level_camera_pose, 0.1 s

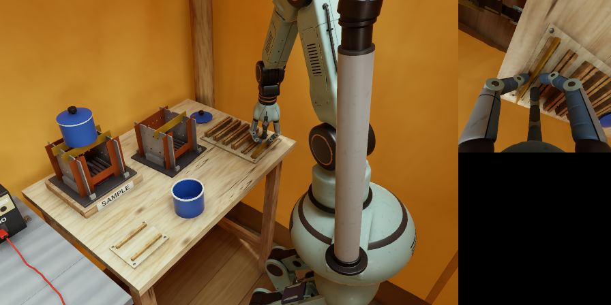R 125 689 991, 0 100 1, -80 -1 60, 20, tips 0 -18 146, 16 9 146, -15 9 146. Base. Camera 730, 0 60 80, 100 0 0
R531672498500600501420499560020t500500500i500500500m500500500 B500500500

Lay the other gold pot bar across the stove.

R531675498500600501420499560019
